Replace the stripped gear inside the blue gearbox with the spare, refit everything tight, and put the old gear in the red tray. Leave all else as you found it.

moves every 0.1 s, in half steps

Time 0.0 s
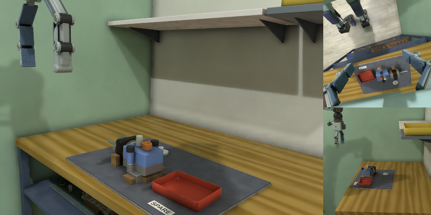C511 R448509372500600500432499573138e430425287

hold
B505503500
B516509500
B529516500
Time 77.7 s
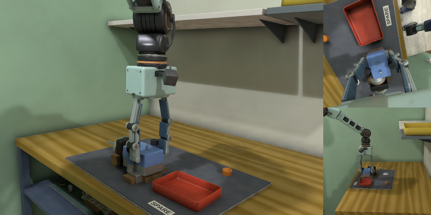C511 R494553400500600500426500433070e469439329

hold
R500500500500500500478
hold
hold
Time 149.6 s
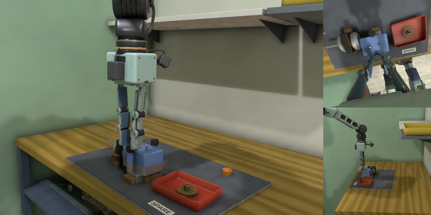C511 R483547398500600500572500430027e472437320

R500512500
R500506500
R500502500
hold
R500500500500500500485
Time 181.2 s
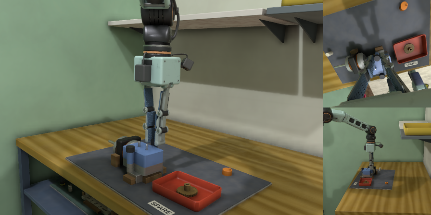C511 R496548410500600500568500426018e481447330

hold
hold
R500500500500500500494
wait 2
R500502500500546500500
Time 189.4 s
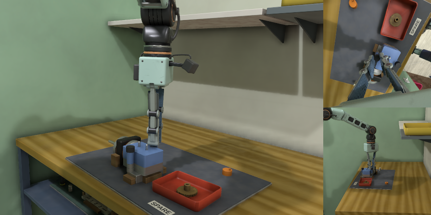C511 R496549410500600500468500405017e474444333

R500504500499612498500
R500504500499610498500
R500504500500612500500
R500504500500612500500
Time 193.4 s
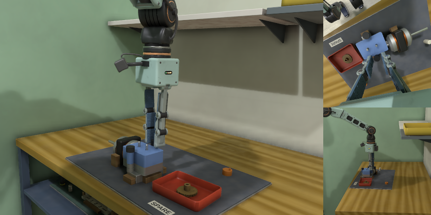C511 R496549410500600500437500578027e460441340

R500500500500390500500
R500500500498388501500
R499500498498388501500
R500500500500390500500
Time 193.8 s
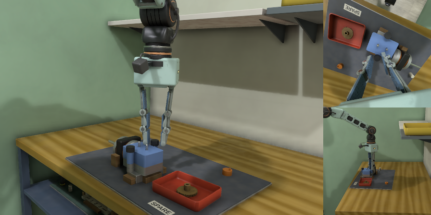C511 R497549410500600500400500506027e465442337

R500500500500388500500
R500500500500388500500e531506484
R500500500500390500500
R500500500500388500500
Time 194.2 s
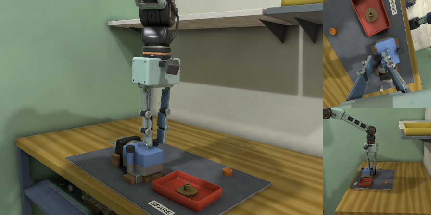C511 R496549410500600500422500437027e471443334

R500500500498390501500
R500500500498388501500
R500500500501390502500
R500500500501390502500
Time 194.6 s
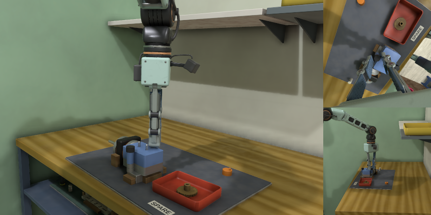C511 R496549410500600500504500400027e477445332

R500500500500390500500
R500500500500398500500
R500500500500438500500
R500500500500478500500
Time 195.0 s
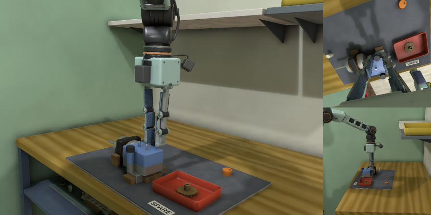C511 R497549410500600500566500425027e482447329

hold
R500500500500500500485
hold
hold
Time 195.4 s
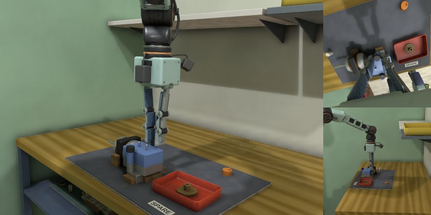C511 R496549410500600500567500426022e482447330

hold
hold
R500500500500500500494
R500500500500508500500
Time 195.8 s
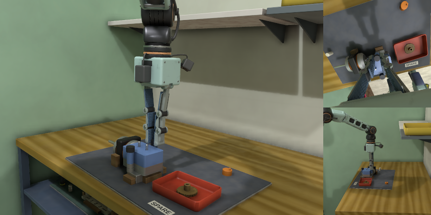C511 R496549410500600500567500426017e482447330

R500502500500546500500
R500502500500586500500
R500502500500606500500
R500504500500612500500
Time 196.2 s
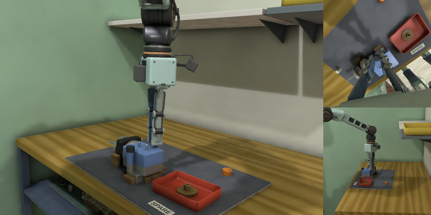C511 R496549410500600500520500402017e478445331

R500504500500612500500
R500504500500612500500
R500504500499612498500
R500504500499612498500
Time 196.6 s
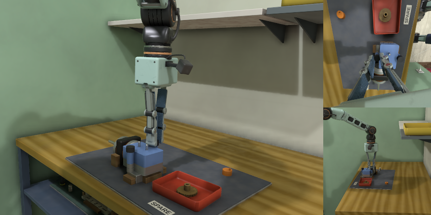C511 R496549410500600500441500420017e472443334

R500504500499612498500
R500504500500612500500
R500504500500612500500
R500504500499612498500
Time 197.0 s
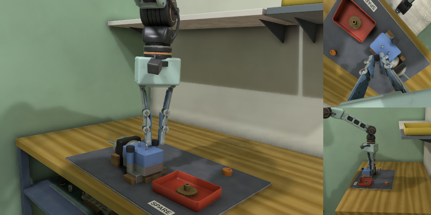C511 R496549410499600500400500490017e467442337

R500504500499612498500
R500504500499610498500
R500504500500610500500
R500504500500610497500
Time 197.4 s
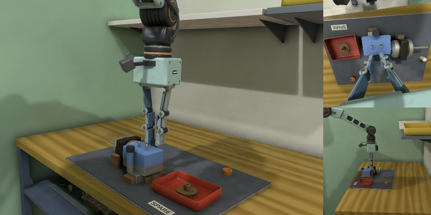C511 R496549410499600500426499568017e462441339

R500504500499610498500
R500504500500614500500
R500504500500610500500
R500504500499610498500
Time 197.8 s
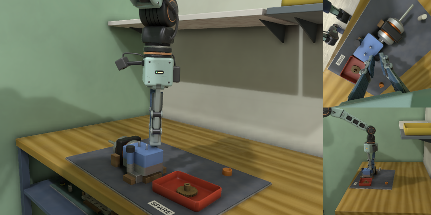C511 R496549410499600500500500600017e457441342

R500504500499612498500
R500504500499610498500
R500504500499612498500
R500502500499610498500
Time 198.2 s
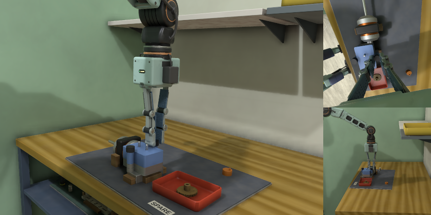C511 R496549410499600500574500567017e452442345

R500502500500610497500
R500502500500602497500
R500502500500562500500
R500502500500522500500
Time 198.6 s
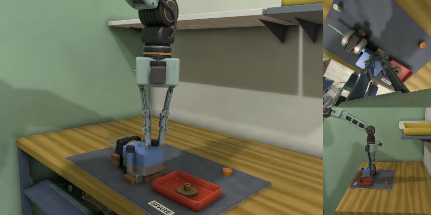C511 R496549410500600500600500505017e448443347

hold
hold
R500502500500500500510
hold
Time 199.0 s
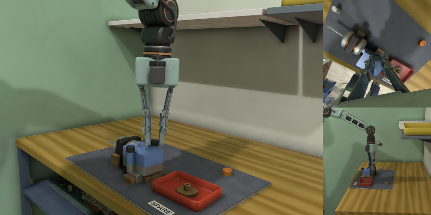C511 R496549410500600500600500503020e448443348

hold
hold
R500500500500492500500
R500500500500454500500
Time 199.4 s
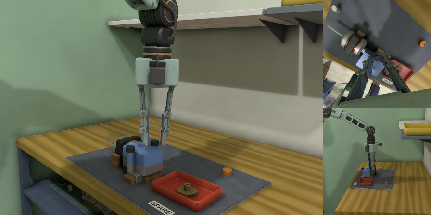C511 R496549410500600500600500506027e448443348

R500500500500414500500
R500500500500396500500
R500500500500388500500
R500500500500388500500
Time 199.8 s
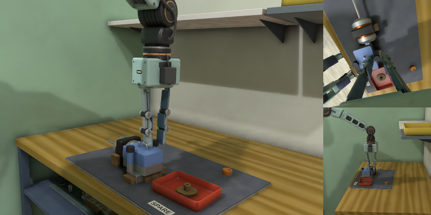C511 R496549410500600500571500571027e452442345

R502500499498390501500
R500500500498390501500
R500500500501390502500
R500500500501386502500
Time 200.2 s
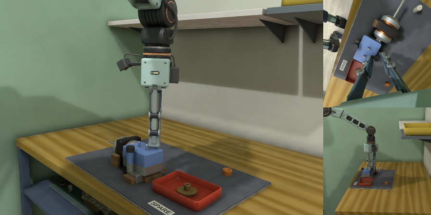C511 R496549410500600500495500600027e457441342

R500500500500388500500
R500500500500390500500
R500498500498390501500
R500498500498390501500
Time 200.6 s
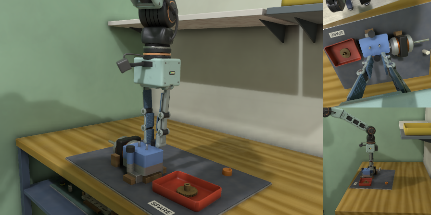C511 R497549410500600500423500563027e462441339

R500500500500388500500
R500502500500388500500
R500500500500388500500
R500500500498388501500
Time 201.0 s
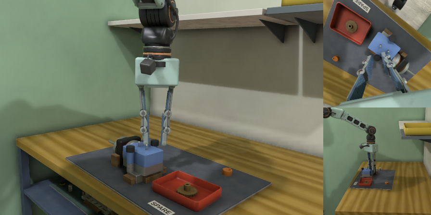C511 R496549410500600500401500484027e466442337

R500500500498390501500
R500500500500388500500
R500500500501388502500e531508484
R500500500501388502500
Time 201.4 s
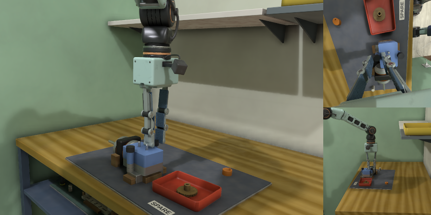C511 R496549410500600500445500416027e472443334

R500500500500390500500
R499500498500392500500
R500500500500390500500
R503500500500388500500
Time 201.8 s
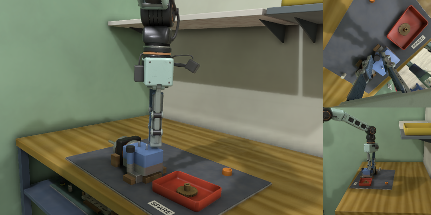C511 R496549410500600500524500403027e478445331

R500500500500398500500
R500500500500436500500
R500500500500476500500
hold
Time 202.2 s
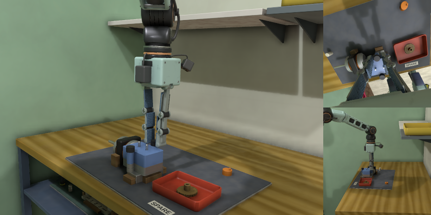C511 R497549410500600500567500426027e481447330

R500500500500502500472
hold
hold
R500500500
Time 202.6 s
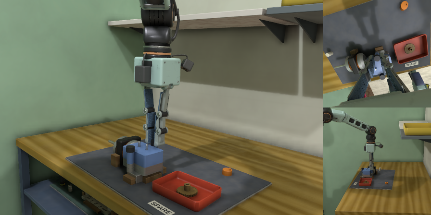C511 R496549410500600500567500426018e481447330

hold
hold
R500500500500506500500
R500500500500542500500
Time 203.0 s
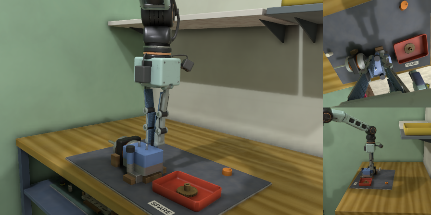C511 R496549410500600500567500426017e481447330

R500500500500582500500
R500500500500602500500
R500500500500610500500
R500500500500608500500
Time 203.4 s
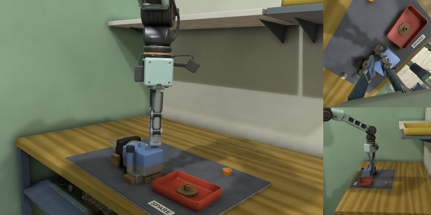C511 R496549410500600500501500400017e476445332

R500500500500610500500
R500500500500610500500
R500500500499612498500
R500500500499612498500
